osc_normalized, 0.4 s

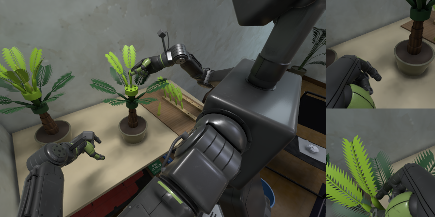R 492 -22 391, 30 88 -38, 82 -44 -36, 6, tips 15 32 124, 16 62 125, 6 44 72, -10 40 64, -22 40 58. L 396 253 208, -23 -44 -87, -88 47 -1, 40, tips 15 -9 124, 15 -85 125, 7 -43 74, -10 -40 66, -21 -39 59. Base. Camera 28 416 745, 40 -64 -66, -80 -60 9

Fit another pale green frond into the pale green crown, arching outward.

[0.002, 0.010, 0.000, 0.000, 0.000, 0.000, 0.88, -0.001, 0.015, 0.000, 0.000, -0.016, 0.000, 0.000, 0.000, 0.008, 0.000, 0.000, 0.008, 0.004, -0.004, 0.006, 0.000, 0.000, 0.000, 0.000, 0.000, 0.000, 0.16, 0.000, 0.000, 0.000, 0.000, 0.000, 0.000, 0.000, 0.000, 0.000, 0.000, 0.000, 0.000, 0.000, 0.000, 0.000, 0.000, 0.000, 0.000]
